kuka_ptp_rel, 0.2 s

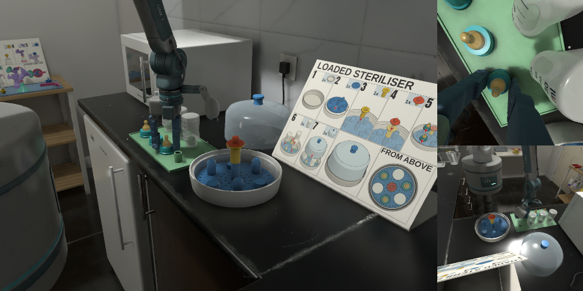R joints -14 60 97 0 23 155, 570 136 25, 0 0 -100, 64 -77 0, 42. Torso joints 414. Camera -10 -641 458, 64 65 -41, 71 -70 -1

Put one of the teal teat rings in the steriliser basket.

PTP_REL {A1 0.34, A2 -2.67, A3 1.31, A4 0.01, A5 1.34, A6 -0.36}
GRIP(33.9)
